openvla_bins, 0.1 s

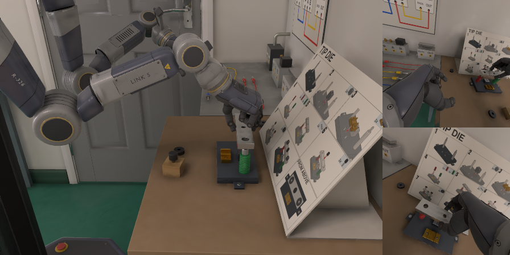R 126 -2 797, 7 78 62, 100 -3 -8, 19, tips 16 23 124, 16 69 125, 7 45 63, -11 43 56, -22 42 51. L 6 -176 1045, 17 92 -35, -98 12 -16, 31, tips 15 -15 124, 15 -78 125, 6 -44 74, -10 -40 66, -21 -39 60. Base. Camera 468, -3 -89 -45

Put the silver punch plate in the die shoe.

128 130 129 128 128 128 9 128 128 128 128 128 128 128 128 128 128 128 128 128 128 128 128 128 128 128 128 128 83 128 128 128 128 128 128 128 128 128 128 128 128 128 128 128 128 128 128
